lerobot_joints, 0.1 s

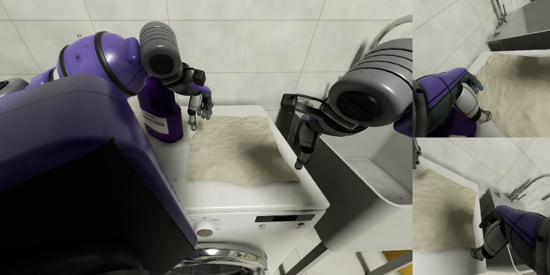R joints 133 -2 -87 90 -112 72 -121, 484 210 955, 0 0 -100, 79 61 0, 55, tips 15 14 125, 21 82 125, 4 84 125, -12 84 122. L joints -45 67 102 137 73 -85 52, 347 440 967, 1 1 -100, -86 -51 -1, 55, tips 15 -13 125, 21 -83 126, 4 -84 125, -12 -84 122. Torso joints 313. Camera 159 76 1209, 40 70 -60, 87 -50 0
{"right_j1.pos": 132.9, "right_j2.pos": -1.8, "right_j3.pos": -86.6, "right_j4.pos": 90.0, "right_j5.pos": -112.3, "right_j6.pos": 72.3, "right_j7.pos": -120.9, "right_grip.pos": 57, "right_thumb_x.pos": 15.1, "right_thumb_y.pos": 13.7, "right_thumb_z.pos": 124.7, "right_index_x.pos": 20.9, "right_index_y.pos": 82.5, "right_index_z.pos": 125.5, "right_middle_x.pos": 4.0, "right_middle_y.pos": 84.2, "right_middle_z.pos": 125.4, "right_ring_x.pos": -12.4, "right_ring_y.pos": 84.1, "right_ring_z.pos": 121.7, "left_j1.pos": -45.5, "left_j2.pos": 67.0, "left_j3.pos": 101.7, "left_j4.pos": 136.8, "left_j5.pos": 72.8, "left_j6.pos": -85.3, "left_j7.pos": 52.3, "left_grip.pos": 57, "left_thumb_x.pos": 15.3, "left_thumb_y.pos": -13.2, "left_thumb_z.pos": 124.6, "left_index_x.pos": 21.0, "left_index_y.pos": -83.0, "left_index_z.pos": 125.7, "left_middle_x.pos": 4.1, "left_middle_y.pos": -83.5, "left_middle_z.pos": 125.4, "left_ring_x.pos": -12.4, "left_ring_y.pos": -84.0, "left_ring_z.pos": 121.6, "t1.pos": 313.3}

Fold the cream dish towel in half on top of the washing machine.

{"right_j1.pos": 129.7, "right_j2.pos": -6.0, "right_j3.pos": -87.7, "right_j4.pos": 83.1, "right_j5.pos": -111.6, "right_j6.pos": 66.0, "right_j7.pos": -131.2, "right_grip.pos": 60, "right_thumb_x.pos": 15.1, "right_thumb_y.pos": 10.4, "right_thumb_z.pos": 124.6, "right_index_x.pos": 21.0, "right_index_y.pos": 83.3, "right_index_z.pos": 124.7, "right_middle_x.pos": 4.0, "right_middle_y.pos": 83.7, "right_middle_z.pos": 125.4, "right_ring_x.pos": -12.5, "right_ring_y.pos": 83.9, "right_ring_z.pos": 121.7, "left_j1.pos": -47.3, "left_j2.pos": 67.5, "left_j3.pos": 97.1, "left_j4.pos": 136.8, "left_j5.pos": 66.2, "left_j6.pos": -84.3, "left_j7.pos": 59.9, "left_grip.pos": 60, "left_thumb_x.pos": 15.3, "left_thumb_y.pos": -10.8, "left_thumb_z.pos": 124.6, "left_index_x.pos": 21.0, "left_index_y.pos": -83.6, "left_index_z.pos": 125.7, "left_middle_x.pos": 4.1, "left_middle_y.pos": -83.0, "left_middle_z.pos": 125.4, "left_ring_x.pos": -12.5, "left_ring_y.pos": -83.4, "left_ring_z.pos": 121.6, "t1.pos": 313.3}
